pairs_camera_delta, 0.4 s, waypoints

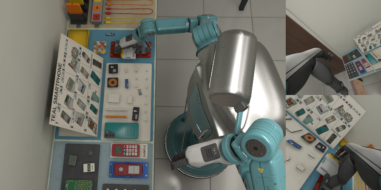R -74 -219 1561, 3 38 93, -100 -2 4, 42, tips 15 8 117, 15 85 117, 6 45 63. L 140 161 798, 4 31 95, 97 -24 4, 96, tips 15 12 123, 21 -106 124, 4 -106 125. Base. Camera 2296, -4 -32 -95

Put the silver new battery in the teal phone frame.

R: position x=+14 y=-38 z=+26 rotation rx=+0.0 ry=+0.0 rz=-0.1 grip=-15 thumb thumb_x=+0 thumb_y=+12 thumb_z=-2 index index_x=+1 index_y=-12 index_z=-2 middle middle_x=+0 middle_y=+0 middle_z=+0 | L: position x=+0 y=+0 z=+0 | base forward=+0 left=+0 turn_left=+0.0
